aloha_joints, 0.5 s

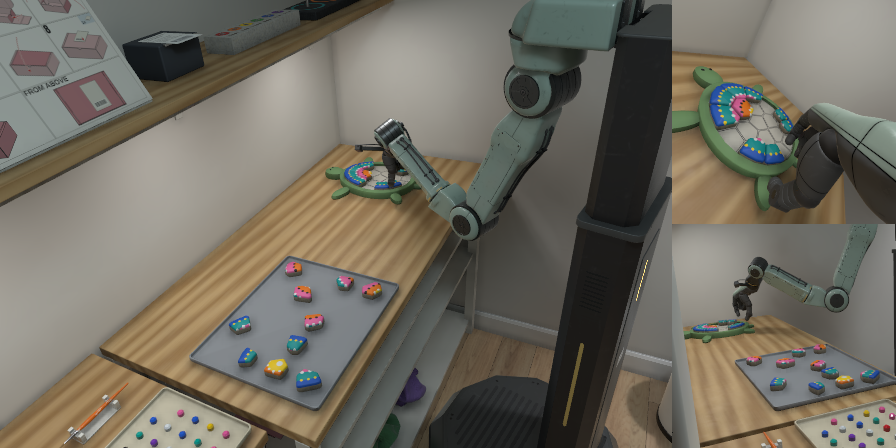R joints 12 16 107 -33 -93 43, 604 -215 75, 5 -9 -99, 41 -91 10, 40, tips 19 16 142, 19 97 142, 8 52 89, -14 48 79. Torso joints 626. Base. Camera -294 1056 893, 57 -62 -53, -77 -63 -9
[0.201, 0.273, 1.865, -0.582, -1.623, 0.755, 0.35, 0.019, 0.016, 0.142, 0.019, 0.097, 0.142, 0.008, 0.052, 0.089, -0.014, 0.048, 0.079, 0.626, 0.000, 0.000, 0.000]

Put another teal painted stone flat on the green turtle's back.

[0.043, 0.011, 2.219, -0.309, -1.562, 0.373, 0.34, 0.019, 0.016, 0.141, 0.020, 0.097, 0.142, 0.008, 0.052, 0.089, -0.014, 0.048, 0.080, 0.626, 0.000, 0.000, 0.000]
